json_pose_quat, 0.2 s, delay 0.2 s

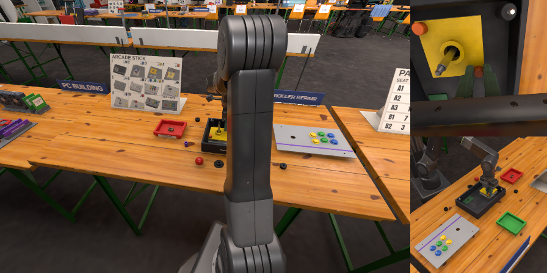R 524 231 54, 0 0 -100, 96 28 0, 14. Base. Camera -94 38 568, 67 33 -67, 45 -90 0
{"arm": {"position": [0.524, 0.231, 0.054], "rotation": [0.002, 0.599, 0.801, 0.001], "gripper": 0.014}, "base": [0.000, 0.000, 0.000]}

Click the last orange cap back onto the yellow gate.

{"arm": {"position": [0.524, 0.232, 0.054], "gripper": 0.027}}
